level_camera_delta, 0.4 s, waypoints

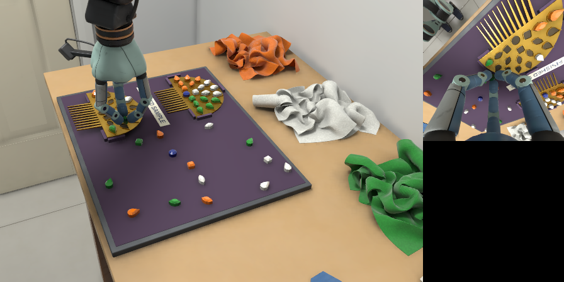R -143 477 652, 0 100 0, 66 0 75, 9, tips 0 -12 147, 10 6 147, -12 7 147. Base. Camera 1335, 2 63 77, 100 -3 0

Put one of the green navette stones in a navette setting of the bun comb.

R467515519500477501491t500502499i498499500m502499500 B501501500
